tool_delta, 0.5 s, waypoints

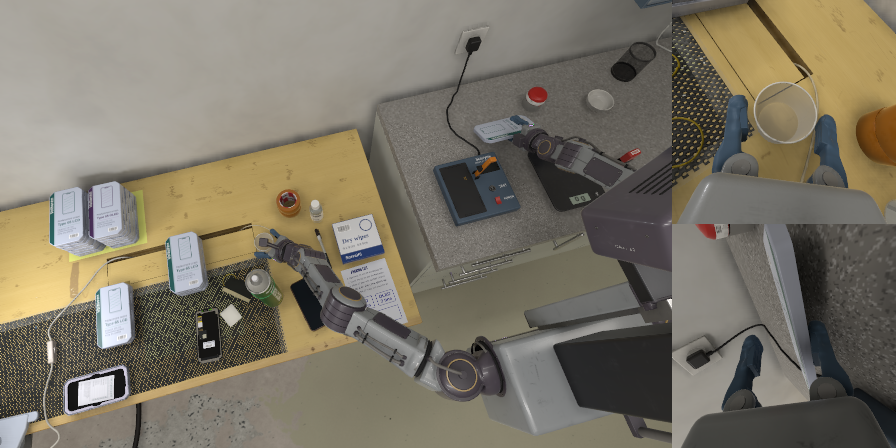R 549 996 692, -21 57 79, 15 82 -55, 49. L -231 1123 358, -71 58 41, 50 0 87, 72. Base. Camera 1913, -1 94 35, 100 1 0

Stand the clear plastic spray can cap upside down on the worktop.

R500510503500500500523 L497500516500500500479
